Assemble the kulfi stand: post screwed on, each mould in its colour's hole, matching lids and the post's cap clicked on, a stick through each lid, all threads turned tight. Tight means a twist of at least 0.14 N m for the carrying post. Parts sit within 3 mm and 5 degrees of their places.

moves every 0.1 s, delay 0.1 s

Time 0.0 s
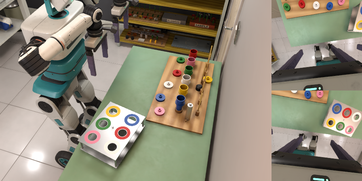C546 R454699484500600500470500405128e409645425 L477697545500600500470500405128e480647618

hold
R500497500 L500497500
R500490500e500491500 L500490500e500491500
R500482500e500482500 L500482500e500482500
R500479500e500478500 L500479500e500478500
R500482500e500480500 L500482500e500480500
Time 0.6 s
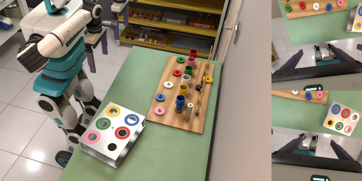C546 R454691484500600500469500405128e409639425 L477689545500600500470500405128e479641618

R500488500e500486499 L500488500e501487500
R500496500 L500496500e501495500
hold
hold
hold
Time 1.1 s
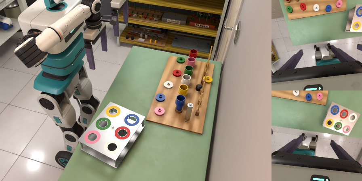C546 R454690484500600500469500405128e409635425 L477688545500600500470500405128e480638618

hold
B508500500
B520500500
B528500500
B524500500
B512500499
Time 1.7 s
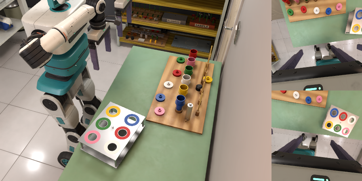C546 R463690481500600500470500405128e418635422 L486688542500600500470500405128e489638615

B502500494
B498500486
B498500476
B499500467
R500500499 L500500499 B500500459
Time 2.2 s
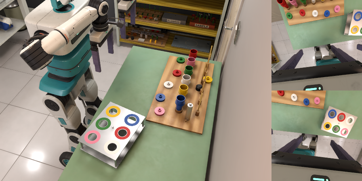C546 R460690477500600500464500407128e410635421 L487688537500600500465500407128e494638608

B500500451
L500500499 B500500443
B501500437
R499500499 B501500432
B500500427
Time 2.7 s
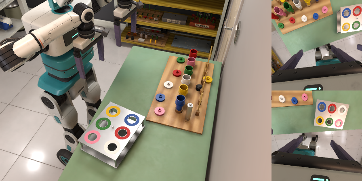C546 R445690465500600500446500416128e382635420 L483688517500600500446500416128e506638584

B500500423
B500500421
B500500420
B500500420
B500500421
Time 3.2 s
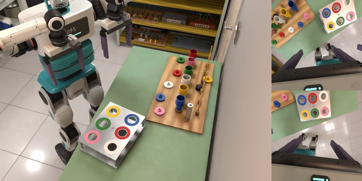C546 R419690453500600500423500436128e346636429 L472688492500600500423500436128e513638549

B500500423
B500500426
B500500430
B500500435
B500500442
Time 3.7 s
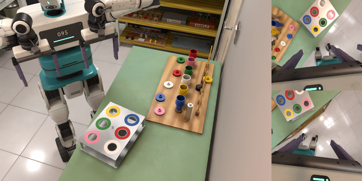C546 R393690449500600500408500460128e317636446 L455688472500600500408500460128e511637516

B500500449
R501500500 B500500457
B500500465
B500500474
R501500500 B500500483
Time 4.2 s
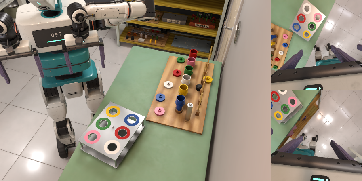C546 R377690451500600500403500476128e303636459 L442688463500600500403500476128e505637498

L501500501 B500500492
R501500500
hold
hold
hold
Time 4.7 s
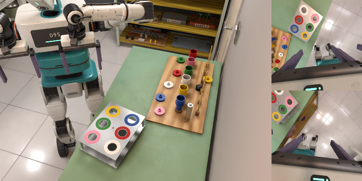C546 R376690451500600500402500478128e302635460 L440688462500600500402500478128e505638497

L515505499500497500460
L531510498500493500460
L543514497500490500460
L549516496500489500500
L551517497500489500500
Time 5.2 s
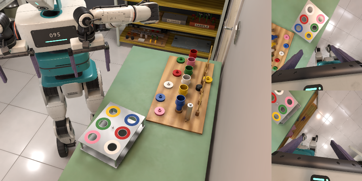C546 R376690451500600500402500478128e302635460 L457693461499600500406499465111e516645505

L551517497500488499460e523517527
L551517496500488499460e519515526
L550516495500488499475e517517524
L551516496500488499500e514516522
L551517496500489499500e512515522
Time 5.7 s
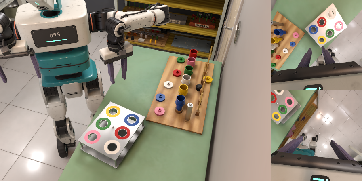C546 R376690451500600500402500478128e302635460 L482702459499600500415499447046e526654519

L551516496500489499500e510514520
L550516496500488499500e508513517
L550517496500488499500e506511514
L551517496500489499500
L551516496500489500500
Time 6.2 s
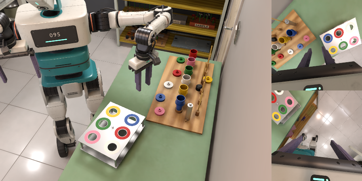C546 R376690451500600500402500478128e302635460 L510711457500600500429500430046e530661528

L550517496499488500500
L550517496499488499500
L550516496500489499500
L551516495500489499500
L551516495500488499500e498501491
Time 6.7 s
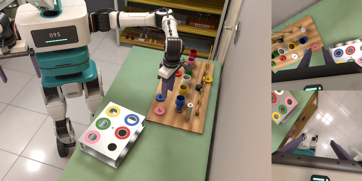C546 R376690451500600500402500478128e302635460 L541721456499600501448500415046e531665529

L549517495499488499500e497498489
L546517496499490499500e497501484
L533516496499494499500
L519515497500497499500
L508509497
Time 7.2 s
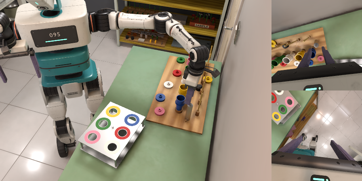C546 R376690451500600500402500478128e302635460 L562730455499600501462500408046e529667522

hold
L499499499499500499500
hold
L500500500
hold
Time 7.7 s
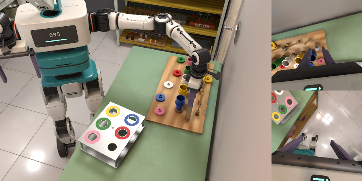C546 R376690451500600500402500478128e302635460 L562731454500600500462500408046e529667522

hold
hold
L499511499
L498523499
L498533500
L499536500
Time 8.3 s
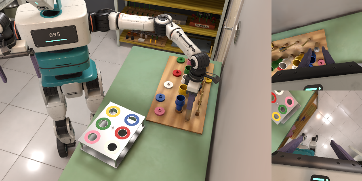C546 R376690451500600500402500478128e302635460 L562742454500600500462500408046e530670522

L500530500
L500520499
L500510499
hold
hold
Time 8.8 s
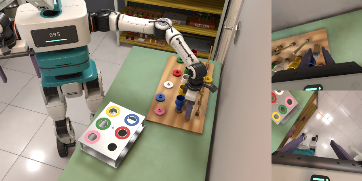C546 R376690451500600500402500478128e302635460 L562749454500600500462500408046e530673521

L500500500500500500460
L500500500500500500460
L500500500500500500460
hold
L500500500500500500460
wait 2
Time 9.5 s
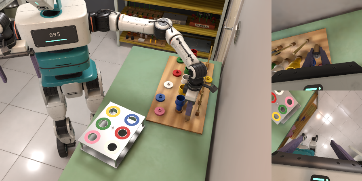C546 R376690451500600500402500478128e302635460 L562749454500600500462500408026e530673521

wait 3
L500485500
L498469500
L491459498e500485502
L482457495e499483501
L470463491e499487500
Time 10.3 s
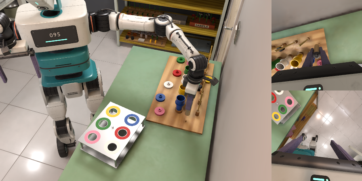C546 R376690451500600500402500478128e302636460 L556731452500600499462500408026e530668523

L460473489e499491498
L454483488e498491498
L452490487500499501500
L451495486
L451498486500499500500
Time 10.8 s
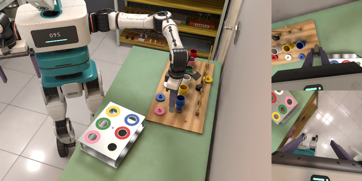C546 R376690451500600500402500478128e302636460 L531725445500600500463500407026e529664521

L450499486500499500500
L450499486
L451499486500499501500e491494481
L451499486e489492479
L451498486e488493479
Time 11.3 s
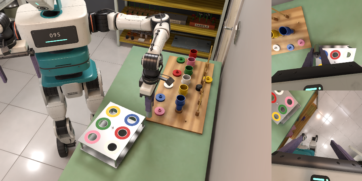C546 R376690451500600500402500478128e302635460 L507724438501600500464500407026e524661511

L450498487e486495476
L451499487500499501500e484495475
L451499486
L452500486500499500500
L454501487
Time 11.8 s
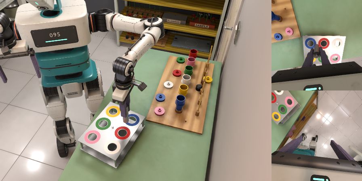C546 R376690451500600500402500478128e302635460 L477724429501600501466501406026e515659496

L466505491
L481508495
L493506498
hold
hold
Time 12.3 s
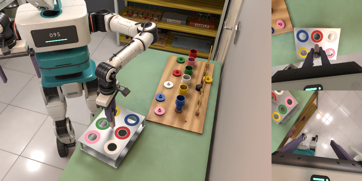C546 R376690451500600500402500478128e302635460 L469727427500600500466500406026e510660490

hold
hold
L500503500
L500507500
L500508501
L500507501e501501501
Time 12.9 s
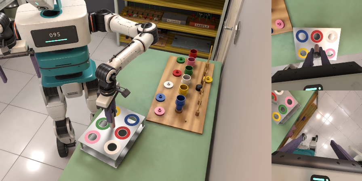C546 R376690451500600500402500478128e302635460 L469729427500600500466500406026e510661490

L500507500
L499507500
hold
hold
L500503500500500500500
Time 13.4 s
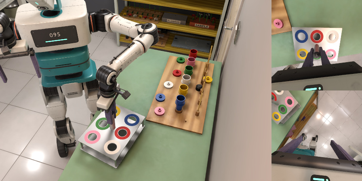C546 R376690451500600500402500478128e302635460 L469731427500600500466500406026e510661490

hold
L500503500500503500500
L500503500500522500500
L500503500500542500500e500503499
L500503500500551500500
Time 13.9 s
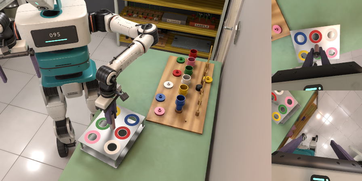C546 R376690451500600500402500478128e302635460 L469731427500600500438500421026e510662490

L500503500500553500500
L500503500500554500500e500503499
L500503500500554500500
L500503500500554500500
L500502500500553500500e500504499
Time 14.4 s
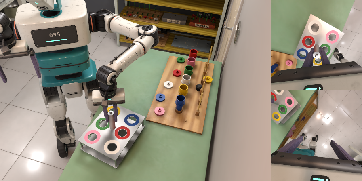C546 R376690451500600500402500478128e302635460 L469731427500600500400500509026e511664490

L500502500500553500500
L500502500500554500500e501502501
L500502500500554500500
L500502500500553500500
L500502500500553500500e499502498
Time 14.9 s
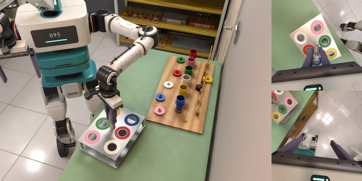C546 R376690451500600500402500478128e302636460 L469731427500600500454500589026e511665490

L500502500500554500500
L500502500500554500500
L500502500500553500500e501502501
L500502500500553500500
L500502500500554500500
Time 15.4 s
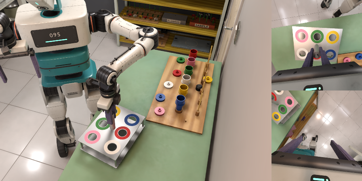C546 R376690451500600500402500478128e302635460 L469731427500600500549500587026e511666490

L500502500500554500500e501502501
L500502500500553500500
L500502500500553500500
L500502500500553500500e501502501
L500502500500553500500
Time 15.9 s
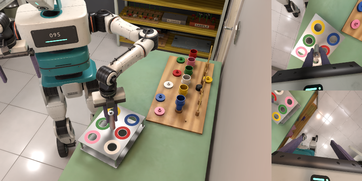C546 R376690451500600500402500478128e302636460 L469731427500600500600500496026e511667490

L500502500500550500500
L500502500500532500500
hold
hold
hold
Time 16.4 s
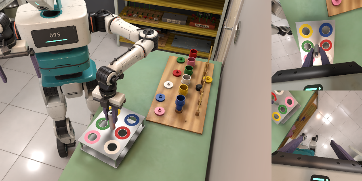C546 R376690451500600500402500478128e302636460 L469731427500600500591500459026e511668490

L500500500
hold
hold
hold
L500500500500500500510
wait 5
L500501500500492500500
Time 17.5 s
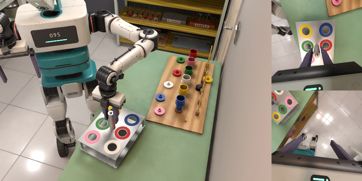C546 R376690451500600500402500478128e302636460 L469731427500600500592500460036e511668490

L500501500500472500500
L500501500500456500500
L500501500500450500500e500498500
L500501500500448500500
L500500500500448500500
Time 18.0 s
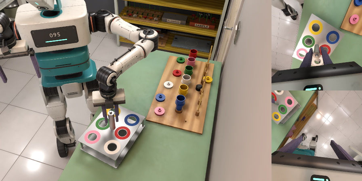C546 R376690451500600500402500478128e302635460 L469732427500600500594500533036e511668490

L500500500500449500500e501497502
L500500500500449500500
L500500500500448499500
L500500500500448500500e499497499
L500500500500449500500
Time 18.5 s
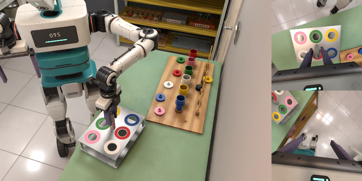C546 R376690451500600500402500478128e302635460 L469732427500600500525500597036e511667490

L500500500500449500500
L500500500500448500500e500496501
L500500500500448500500
L500500500500449500500
L500500500500449500500
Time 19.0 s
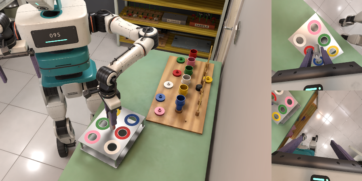C546 R376690451500600500402500478128e302636460 L469732427500600500435500576036e511666490

L500500500500448500500e500496501
L500500500500448500500
L499500500500449500500
L500500500500449500500
L500500500500448500500e500495501
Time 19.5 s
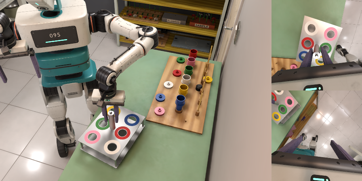C546 R376690451500600500402500478128e302636460 L469732427500600500402500479036e511665490

L500500500500448500500
L500500500500449500500
L500500500500449500500
L500500500500448500500e500496501
L500500500500448500500
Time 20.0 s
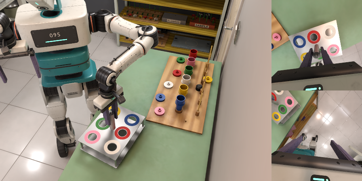C546 R376690451500600500402500478128e302635460 L469732427500600500454501411036e510663490

L500500500499448500500
L500500500499449500500e500496501
L500500500500449501500
L500499500500448501500
L500500500500456500500e499496500
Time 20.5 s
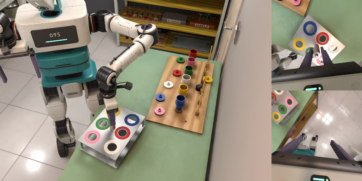C546 R376690451500600500402500478128e302635460 L469732427500600500548500412036e510662490

L500500500500477500500
L500500500500493500500
L500500500
L500500500500501500484
L500500500500501500500
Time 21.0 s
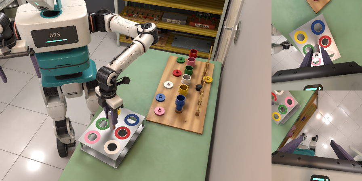C546 R376690451500600500402500478128e302635460 L469732427500600500565500424036e510661490

hold
hold
hold
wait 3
L500500500500521500500
L500500500500543500500
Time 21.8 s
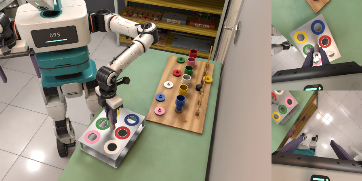C546 R376690451500600500402500478128e302635460 L469732427500600500555500416026e510661490

L500500500500551500500e501501501
L500500500500552500500
L500500500500552500500
L500500500500551500500
L500500500500551500500e500501500
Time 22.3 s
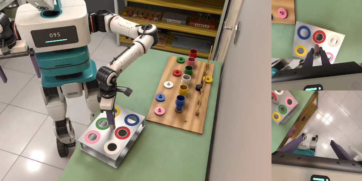C546 R376690451500600500402500478128e302635460 L469732427500600500471500404026e510663490

L500500500500552500500
L500500500500552500500
L500500500500551500500
L500500500500551500500e500500500
L500500500500549500500
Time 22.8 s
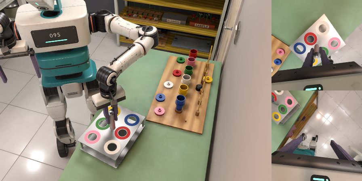C546 R376690451500600500402500478128e302636460 L469732427500600500402500479026e511664490

L500500500500538500500
L500500500500525500500
L500500500500518500500
L500500500500517500500
L500500500500517500500
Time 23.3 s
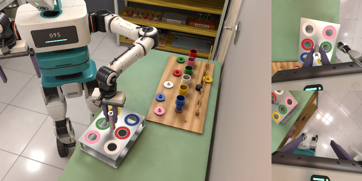C546 R376690451500600500402500478128e302636460 L469732427500600500404500530026e511666490

L500500500500519500500
L500500500500531500500e500500500
L500500500500544500500
L500500500500550500500
L500500500500551500500e500501500
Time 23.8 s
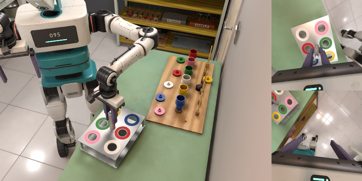C546 R376690451500600500402500478128e302635460 L469732427500600500435500576026e511667490

L500500500500551500500
L500500500500552500500
L500500500500552500500e500501500
L500500500500549500500
L500500500500537500500
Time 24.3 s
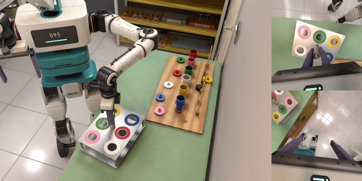C546 R376690451500600500402500478128e302636460 L469732427500600500526500597026e511667490

L500500500500524500500
L500500500500518500500
L500500500500517500500
L500500500500517500500
L500500500500519500500e499497499
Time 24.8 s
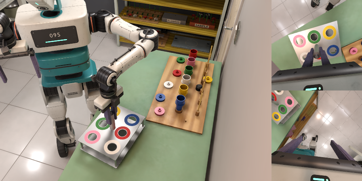C546 R376690451500600500402500478128e302636460 L469732427500600500567500574026e511668490

L500500500500531500500
L500500500500544500500
L500500500500550500500
L500500500500552500500e500500500
L500500500500552500500
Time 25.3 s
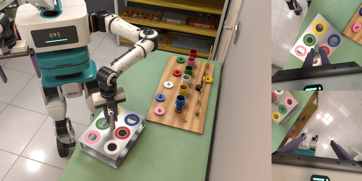C546 R376690451500600500402500478128e302635460 L469732427500600500600500504026e511669490

L500500500500548500500
L500500500500530500500
hold
hold
L500500500500500500500
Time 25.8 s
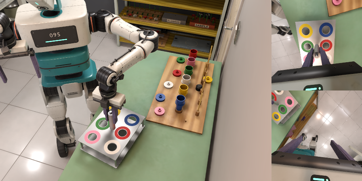C546 R376690451500600500402500478128e302635460 L469732427500600500591500459026e511669490

hold
L500500500500500500510
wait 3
L500500500500497500500
L500500500500479500500e499497499
L500500500500459500500
